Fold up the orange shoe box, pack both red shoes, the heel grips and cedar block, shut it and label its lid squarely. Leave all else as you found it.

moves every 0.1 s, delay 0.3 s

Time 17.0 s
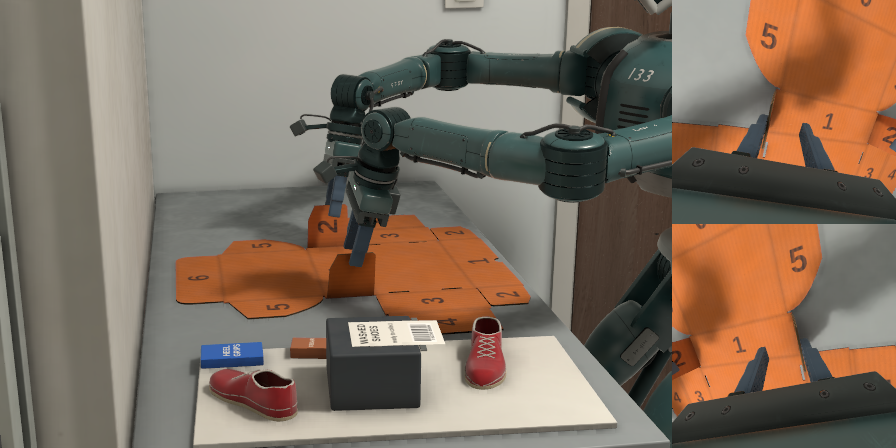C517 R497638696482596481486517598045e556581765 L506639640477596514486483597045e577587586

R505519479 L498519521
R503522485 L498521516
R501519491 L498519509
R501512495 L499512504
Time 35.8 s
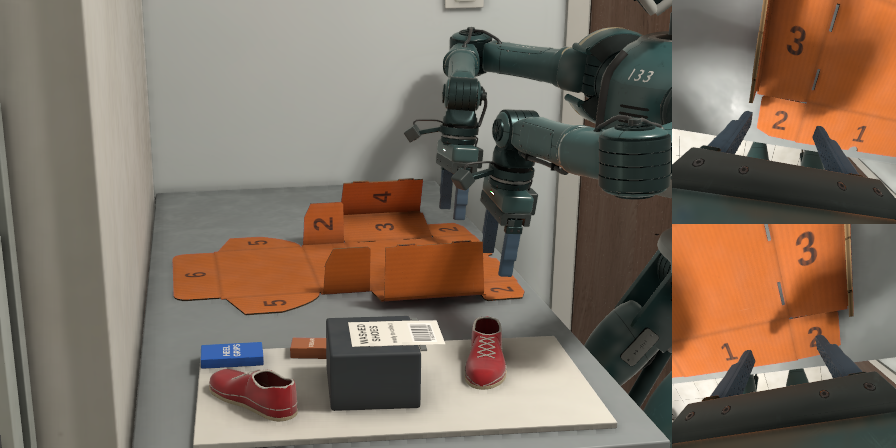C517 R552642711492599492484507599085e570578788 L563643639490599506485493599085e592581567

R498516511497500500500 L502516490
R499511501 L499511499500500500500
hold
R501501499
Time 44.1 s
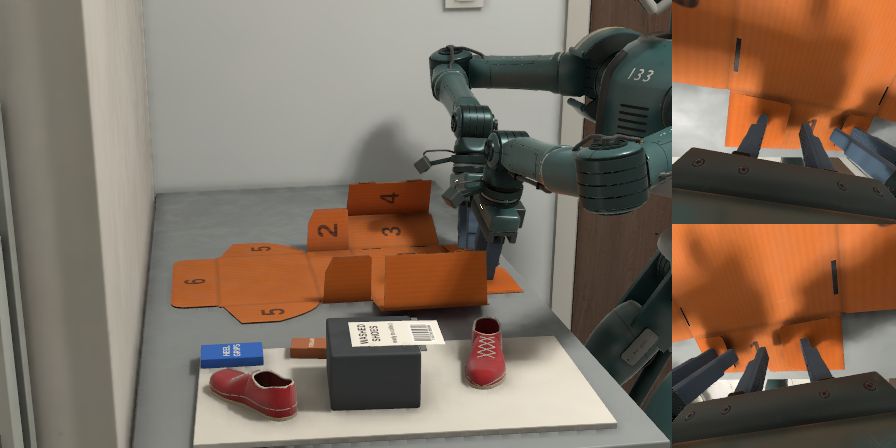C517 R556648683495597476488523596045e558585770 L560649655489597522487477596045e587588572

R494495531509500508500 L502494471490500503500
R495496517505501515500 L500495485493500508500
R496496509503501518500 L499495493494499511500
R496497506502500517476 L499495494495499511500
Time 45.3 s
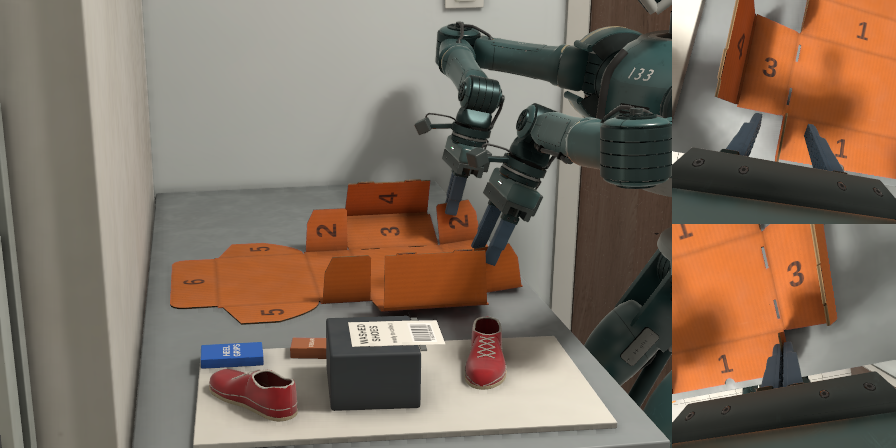C517 R549638700484599498488500599002e562574776 L555637636460592495488500599060e592578566

R489501498503500479500 L481498497499500507500
R489502498503500479500 L481498497499500507500
R490504498503500480500 L481498497499500507500
R490505498503501480500 L482498498499500507500
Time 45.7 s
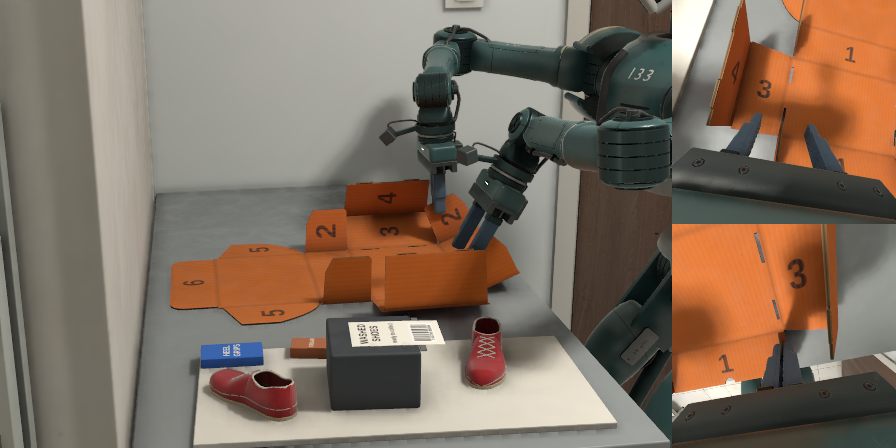C517 R544637700514599501487501599002e558576770 L547637636451587494488500599060e592579567

R490507499504500480500 L482497498499500507500
R490508499503500481500 L483497498499500507500
R494507499502500489500 L489499499
R498505500501500497500 L496500500
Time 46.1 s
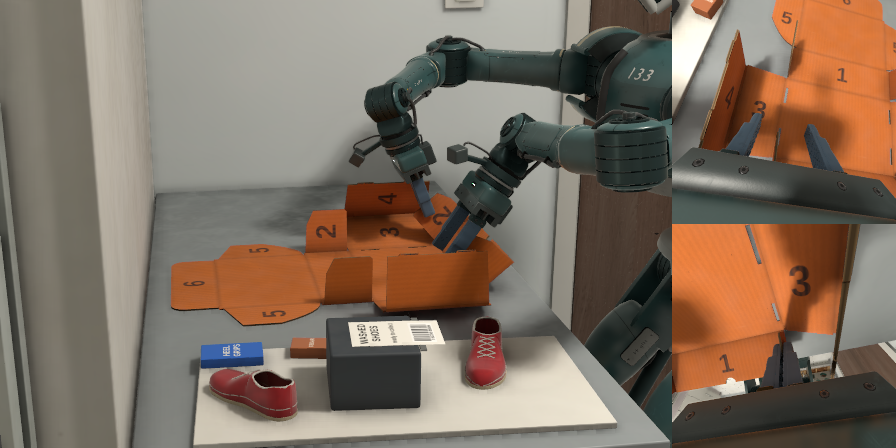C517 R539638699542590505488501599002e554581761 L539636635442581492487500599060e591580568

hold
hold
R491509498500499501505 L495504498e500499500
R483515496500498501500 L490508497500499500500e499501500
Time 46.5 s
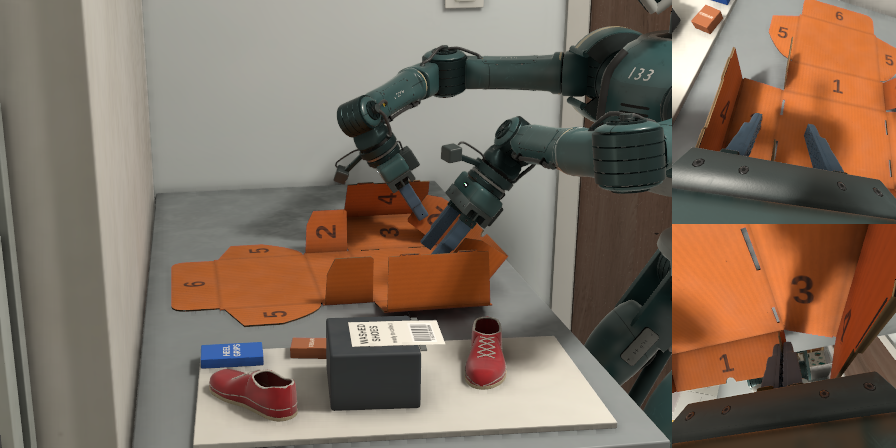C517 R538639699552585506488501599002e553583756 L536635634439579492487500599060e591580568

R480522496e497506481 L488510496e499503502
R482530498 L487510497501499500500
R485536499501500507505 L487510497
R490534500500500507500 L489509497500499500500
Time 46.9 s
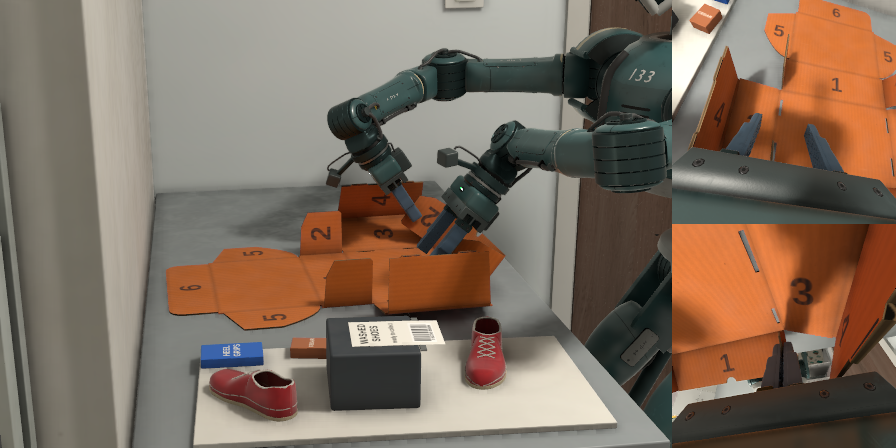C517 R533640697555583506486502599003e552584749 L533638633439579492487500599060e590580568

R494523501 L493505498
R498513502502500504500
hold
hold
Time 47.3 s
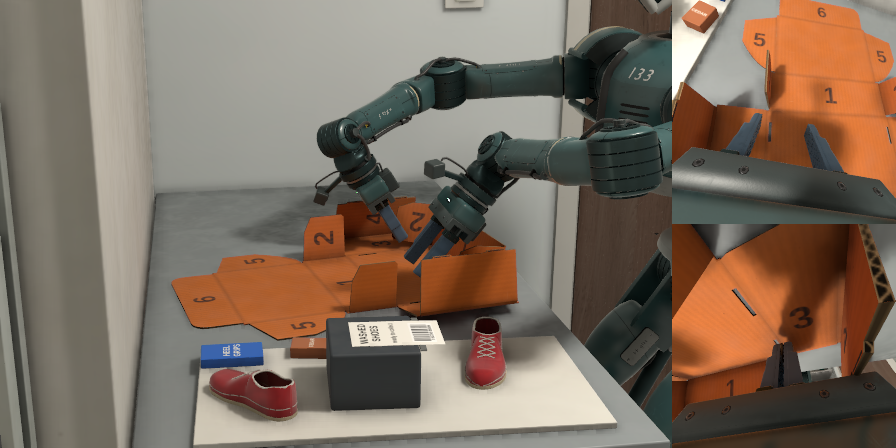C517 R528649697549587505486502599003e552587747 L529641632439579491485500599060e589582569

L509502493499492500500
L518506488498486500500
L523515494500488500500
L522523502502493500500
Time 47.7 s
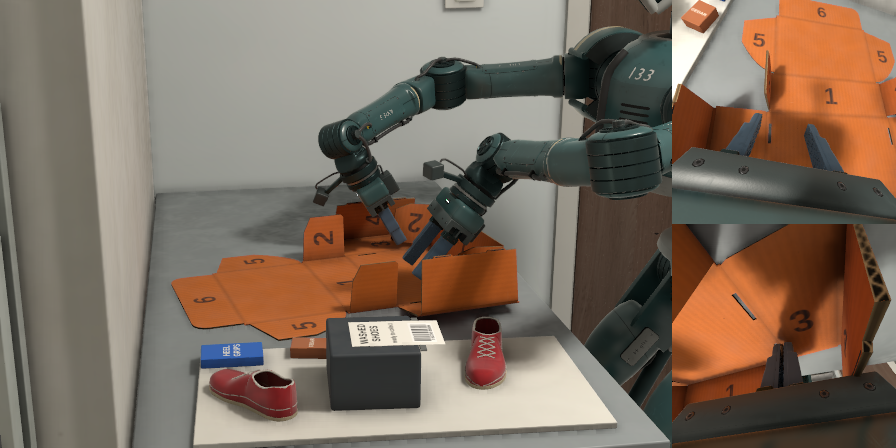C517 R528650697549587506486501599002e551587747 L529641632439579490484500599060e589582569

R501508502501500500505 L508520502
L493514498
L479513495499505500500
L470510494499509501500
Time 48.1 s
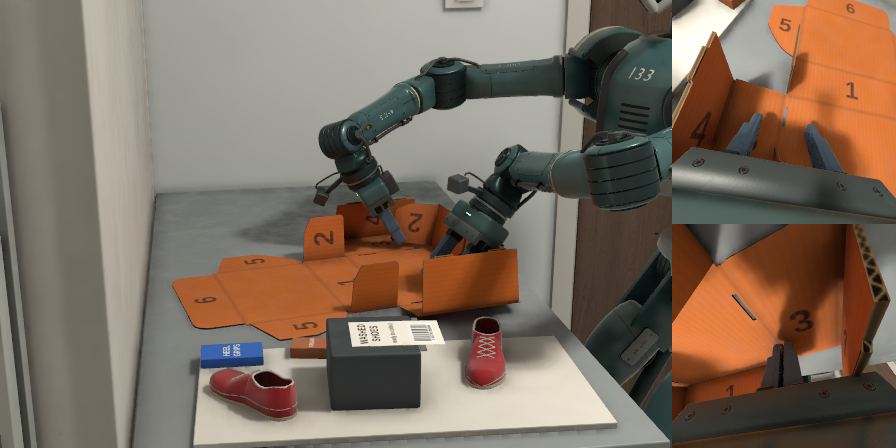C517 R528650697548587507485501599003e551587747 L538646630441578482469499595060e589586570

L466509495499511501500
L466508496499511502500
L477507497499507502500
hold
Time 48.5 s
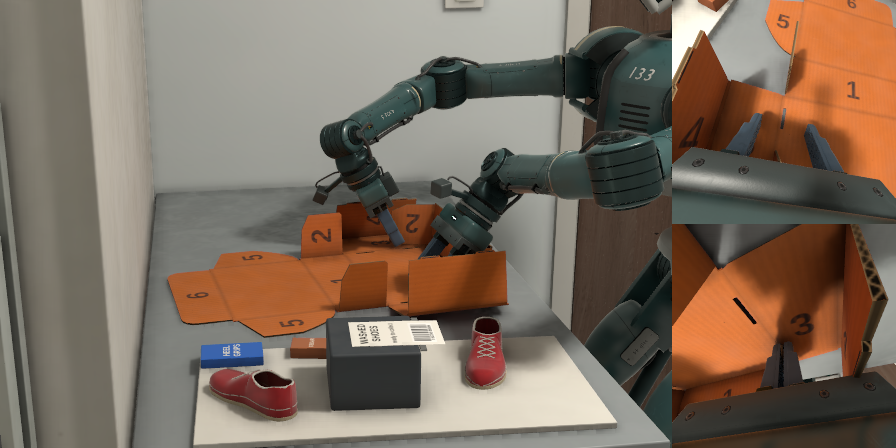C517 R527651697545589504491500600003e552587749 L529648630441580489480499598060e590586569

R504504501500495496505
hold
hold
hold
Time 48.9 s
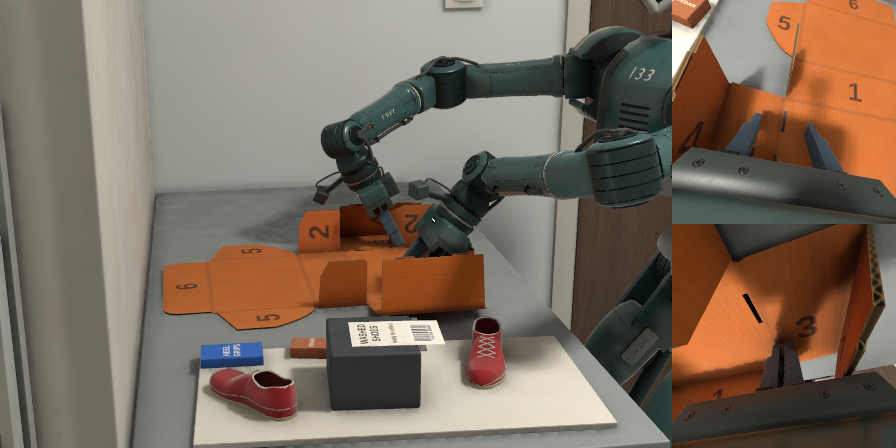C517 R527651697545589505489500599004e552587748 L524648629440580492486499599060e590585569

hold
R502500498501496496516 L498508498
R499496494500496497536 L499508498
R487485490499498502500
R475475489499499508500 L500506499
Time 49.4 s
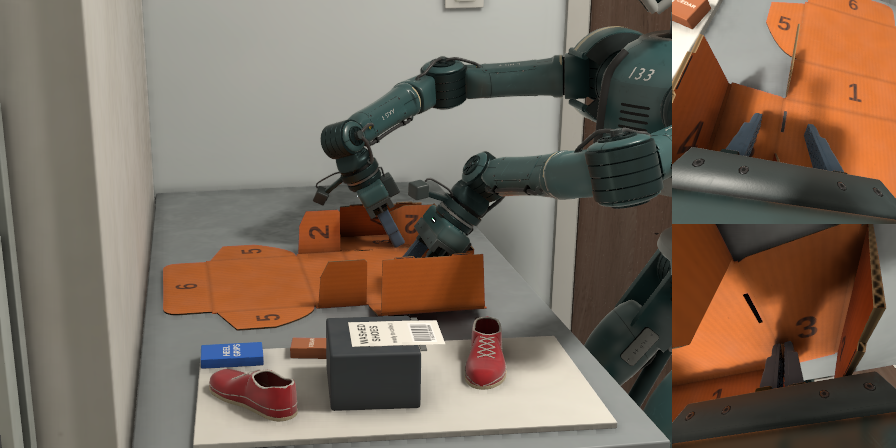C517 R528651697546588506488500599013e552587747 L524649629440579492486499599060e590585569

R466475489499499512500
R460482490498499512500
R457490491498500512500
R455494492498500512500
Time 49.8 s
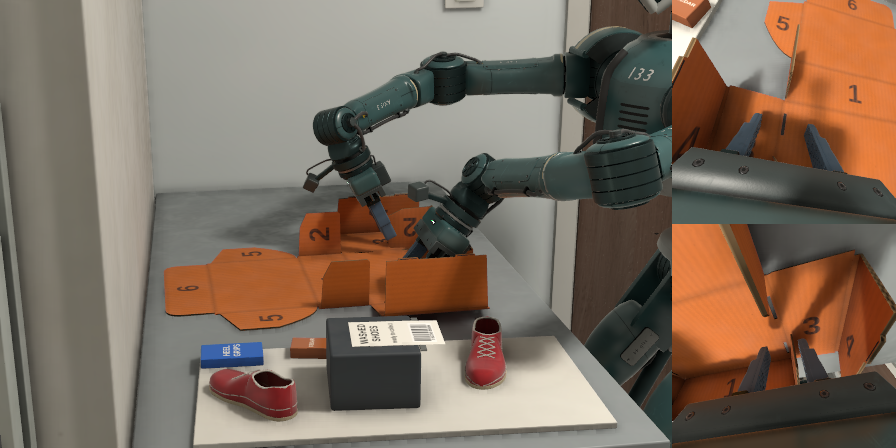C517 R518643692538592506486500599040e551582741 L524649629440579492486499599060e590585569

R454497493498500513500
R457498494498500512500
R472500497499500508500
hold
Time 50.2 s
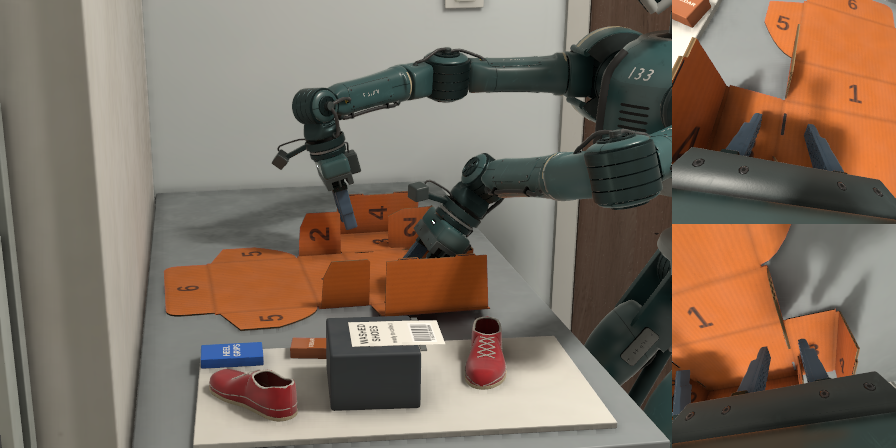C517 R502639690524597503485500599040e551581732 L524649629440580492486499599060e590585569

hold
R499501500
hold
hold
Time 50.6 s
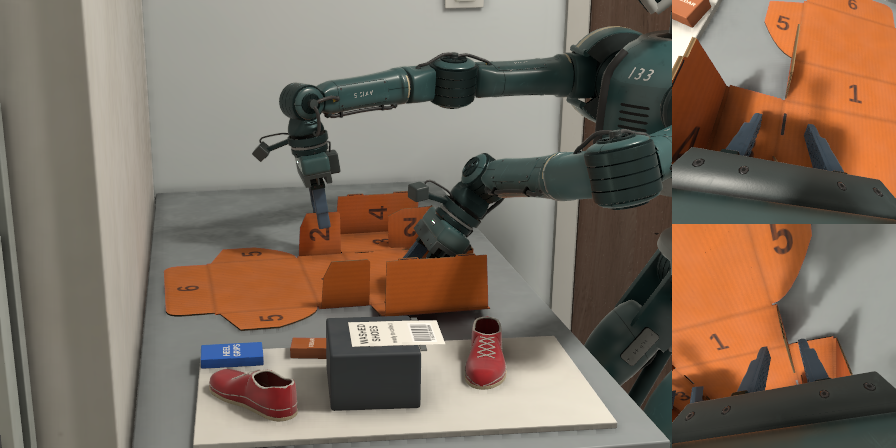C517 R493639689515599502485500599040e552581721 L524649629440580492486499599060e590585569

hold
hold
R499501500
hold
R499501500
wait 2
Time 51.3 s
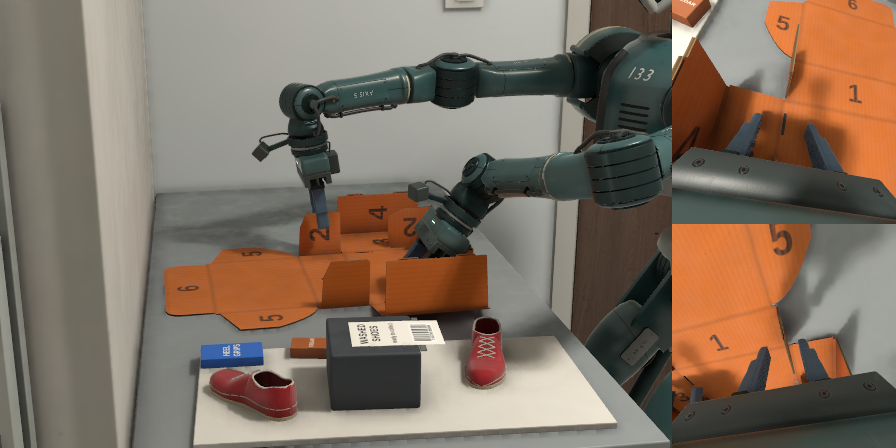C517 R493639689514599502485500599040e552581720 L524649629440580492486499599060e590585569

R501501499500498501480
R501501499500498501460 L500506499499501502475
R500500500
hold
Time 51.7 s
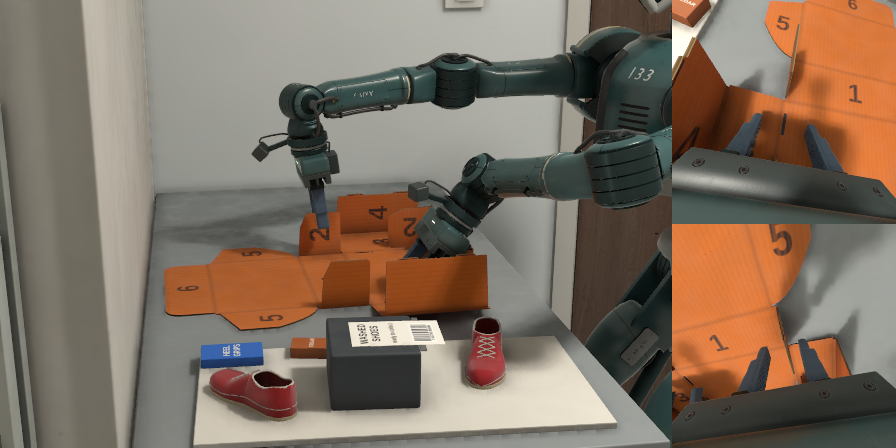C517 R493639689514599502485500599039e553582720 L524649629440580492486499599060e590585569

hold
hold
R500500499
R500500499499499500500
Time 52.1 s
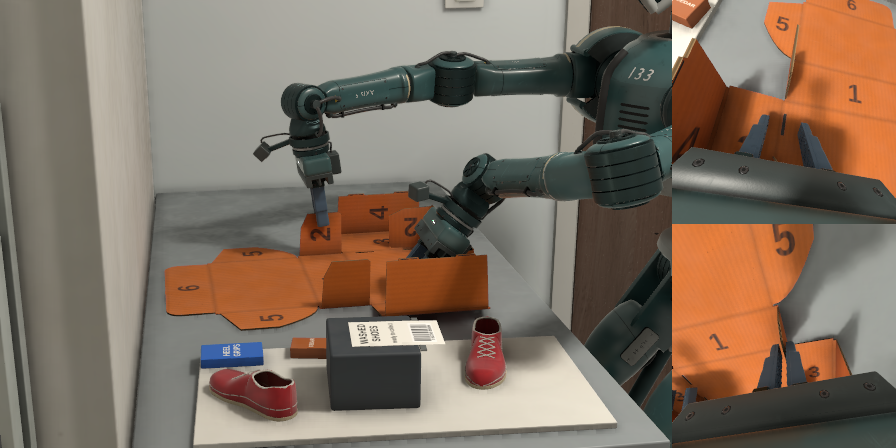C517 R493639689513599502484500599004e552581722 L524649629440579492487500599037e590585569

R502499499499499504500
R504498500498500508500
R506498501498500510500
R507498502497500511500 L499506499
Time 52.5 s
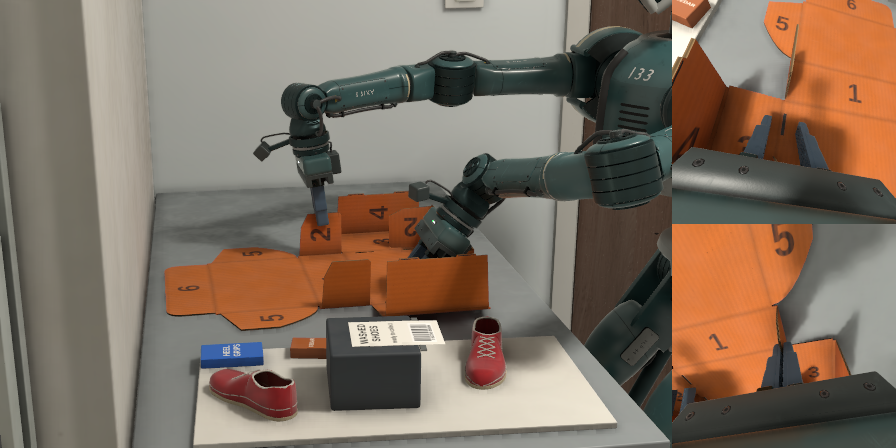C517 R493639689513599502483500599002e552581723 L524649629440579492487500599035e590585569

R509498502497499515500
R510498502496499517500
R511499502496500518500
R511501502496500519500e507488531
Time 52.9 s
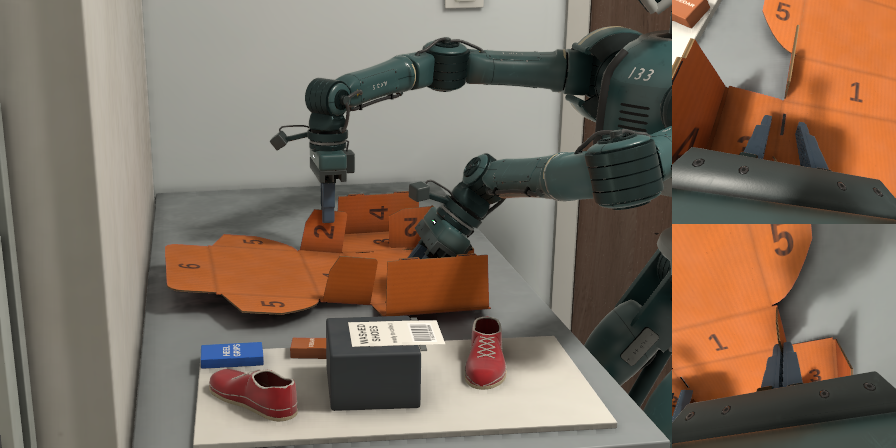C517 R496637690492600499484500599002e551576745 L524649629439579493487499599035e590585569

R511502502497499519500e508490528
R511504502497499518500
R511506502497500518500
R511509503497500518500
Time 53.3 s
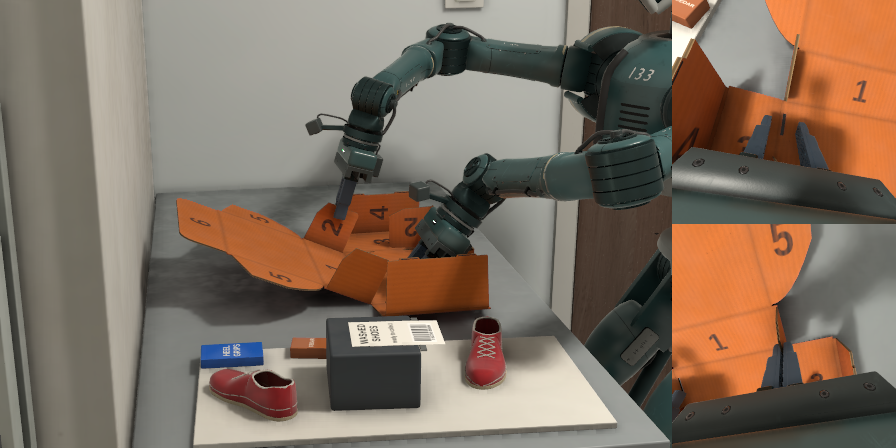C517 R501636690465593494484500599002e555571759 L524649629439579493487499599035e590585569

R510512503497500517500
R508513502498500513500
R504512501499500506500
hold
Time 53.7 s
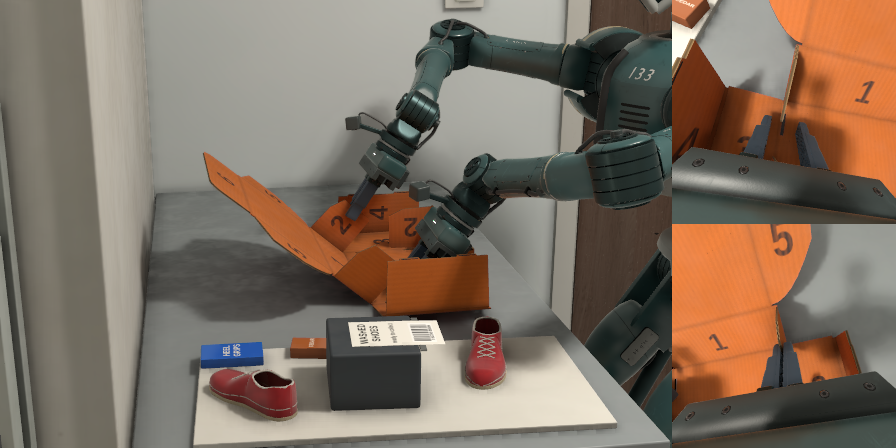C517 R505636691442581490483500599002e557571765 L524649629439579493487499599035e590585569

hold
R505517501503500489504
R511523502504500482500
R518529503505499477500
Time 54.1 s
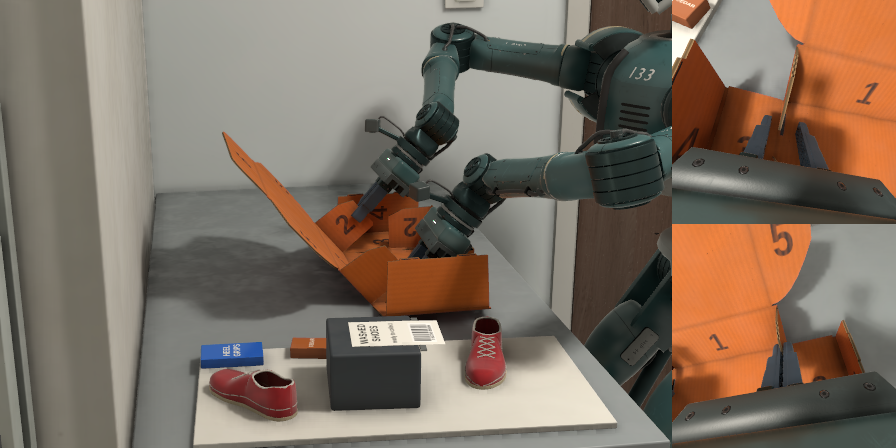C517 R507637691433574488483501599002e557573767 L524649629439579492487500599035e590585569

R519531503505499475504
R518533503505500474500
R514531502505500475500 L498506499
R511531502504500476500 L499503499500498501500
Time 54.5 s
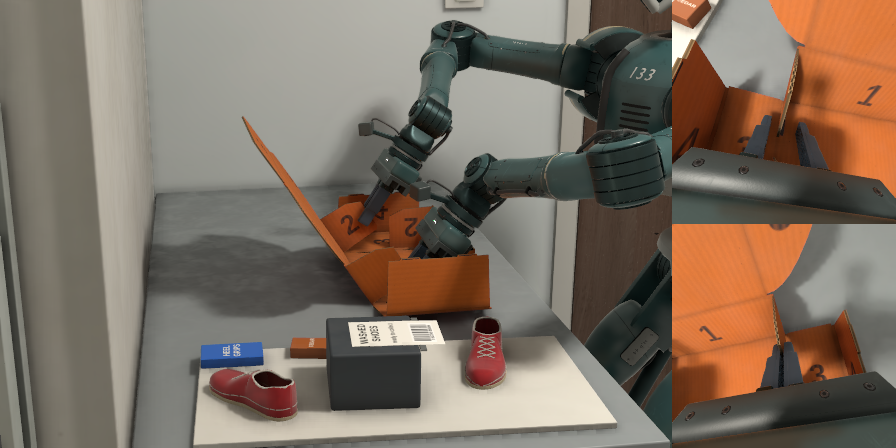C517 R511640692448585491482500598003e557572766 L524649629439579492487500599035e590585569

R508530502504500477500 L500500499500496501500
R505523501502500484500 L500500499
R504516501
R503511501500501494500 L499502499499500501500
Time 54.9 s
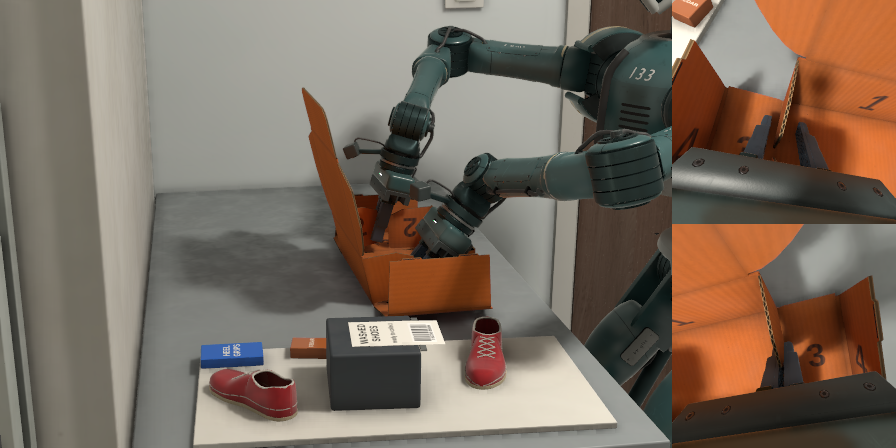C517 R516649692478597497482499598003e555575761 L524648629440579491484499599035e589585569

hold
R502510501500500495500 L498502500
hold
hold
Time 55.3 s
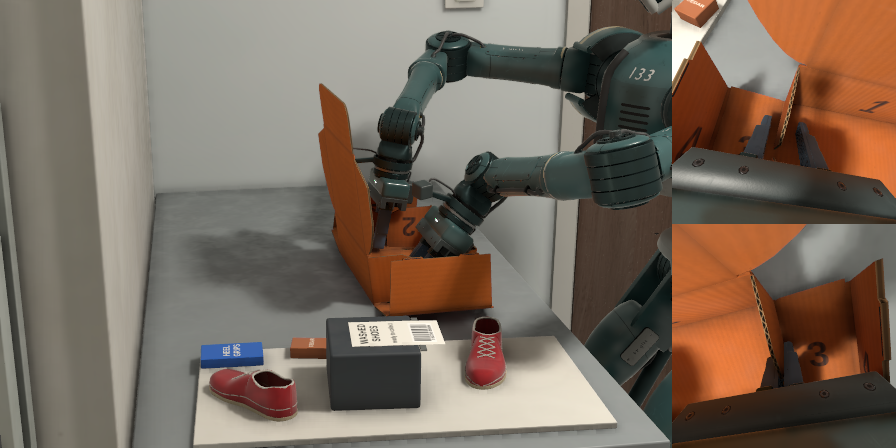C517 R517651692482598497483500598003e554576760 L525648629439579490483500599035e589585569

R501510501500500496490 L498502500500500500465
hold
hold
hold
hold
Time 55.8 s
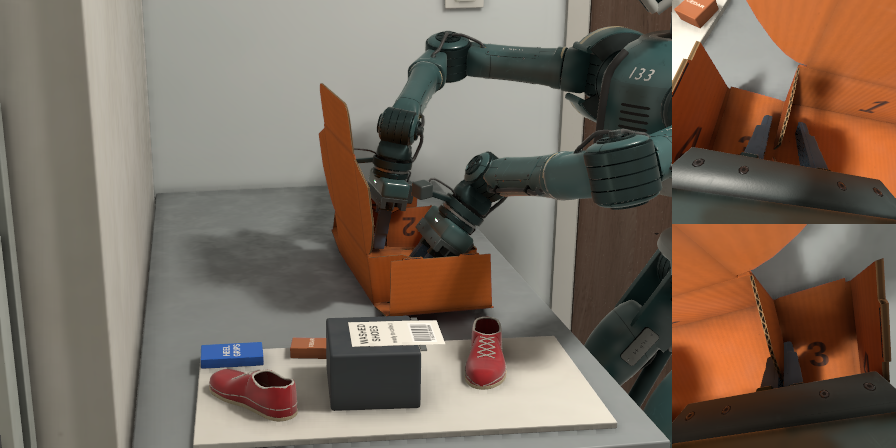C517 R517651692482598497482500598002e554576760 L525648629439579490483500599030e589585570

hold
L499503501
hold
R502510500500500495518
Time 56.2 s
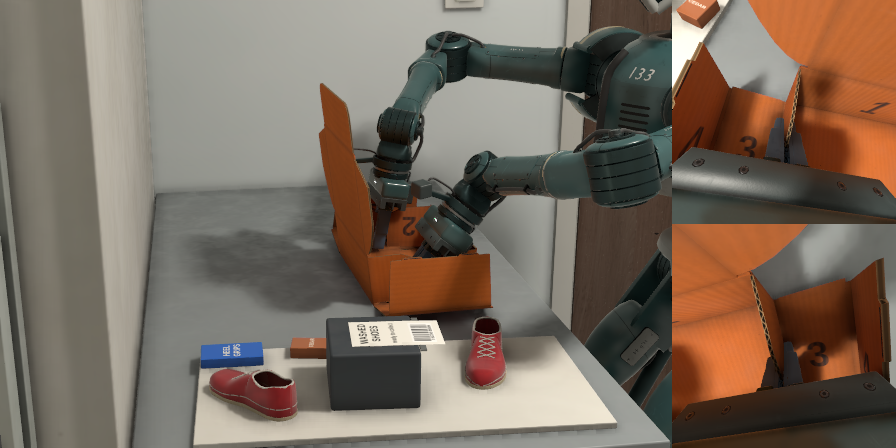C517 R517651692482598497482500598002e554576760 L524648629440579489482500598003e589585570

hold
hold
hold
R499502502
R493489500 L499503498
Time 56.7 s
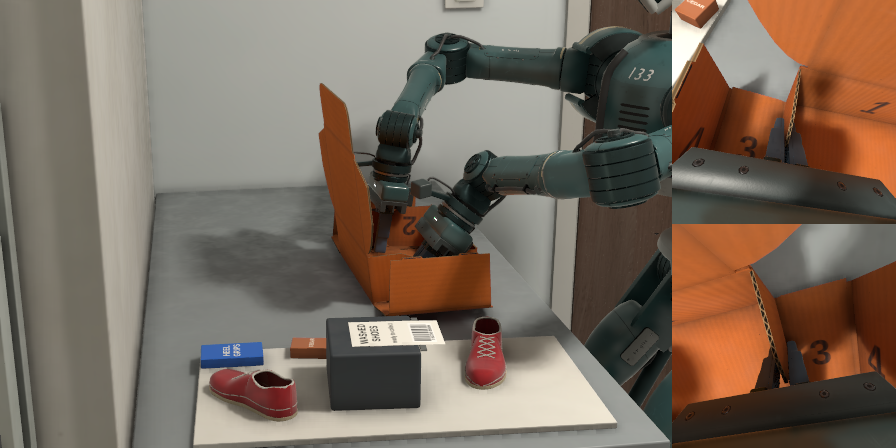C517 R517652692485599497482501598020e554577760 L524648629440579490483500599003e589585570

R487474498501499499500
R484464495501498500500
R485465496500498500500
R490479498
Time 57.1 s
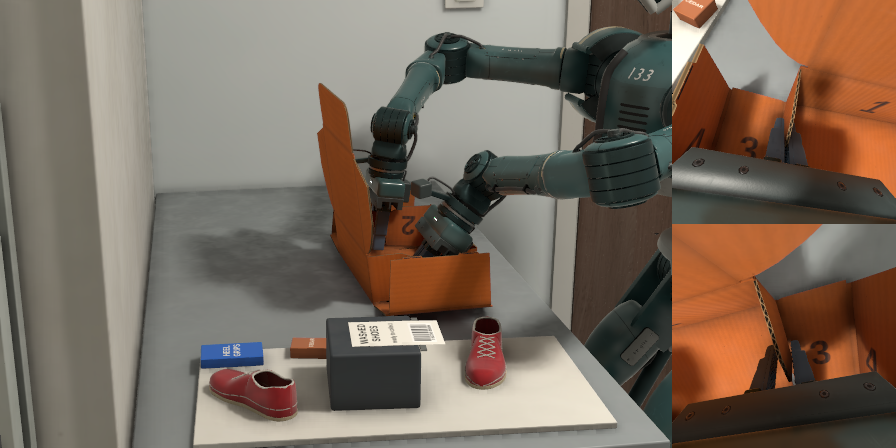C517 R515647692486599497482500598020e554575759 L524648629440579490483500599003e589585570

hold
hold
R500501499500500500480
hold
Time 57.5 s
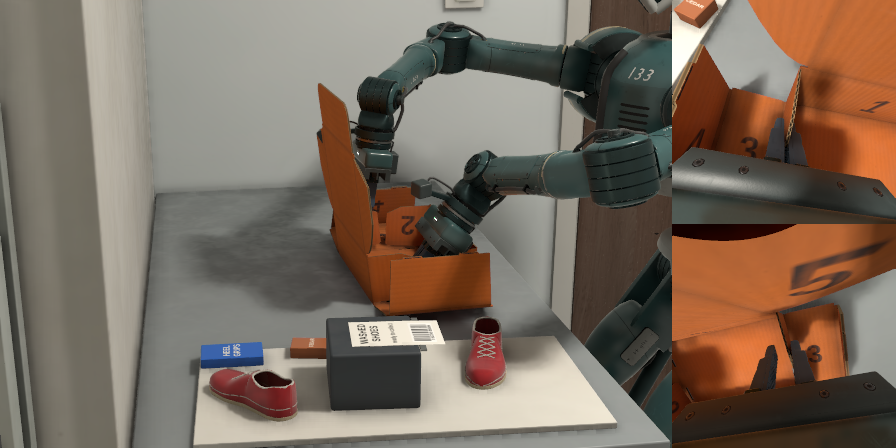C517 R510638691486599497480501598020e554572758 L524648629440579490483500599003e589585570

hold
hold
hold
hold
